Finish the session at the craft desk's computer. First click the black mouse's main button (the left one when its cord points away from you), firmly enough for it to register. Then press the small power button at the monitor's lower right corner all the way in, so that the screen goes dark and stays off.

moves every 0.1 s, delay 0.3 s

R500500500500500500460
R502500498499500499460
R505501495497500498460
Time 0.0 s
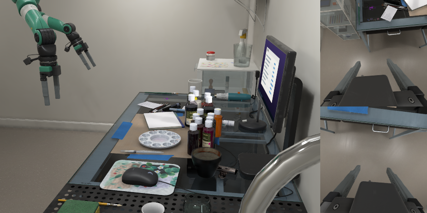C519 R392602565500600500484500401080e364497597 L402601729547588492484500401080e318519742

R509504492495502495460e494510507
R513509490491504491460e490518513
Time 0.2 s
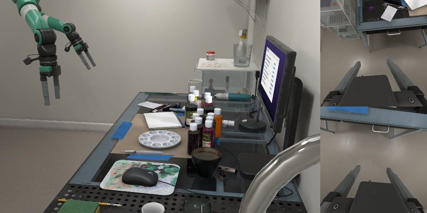C519 R392602565500600500484500401079e364497597 L402601729547588492484500401080e318519742

R512516495490507489460e482528523
R508522503489510488472e476534531
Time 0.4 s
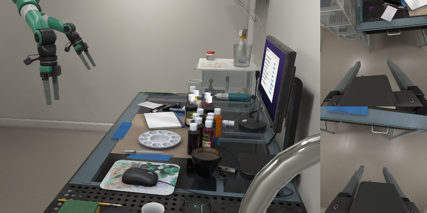C519 R393602564501600498484499401050e364497597 L402601729547588492484500401080e318519742

R498525516491514488500e466541542
R487525529494516488500
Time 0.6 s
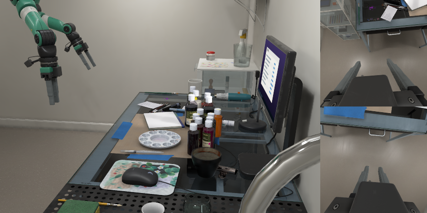C519 R395603562506600493481494402021e362500599 L402601729547588492484500401080e318519742

R477521540496517489500
R470515546498517490500
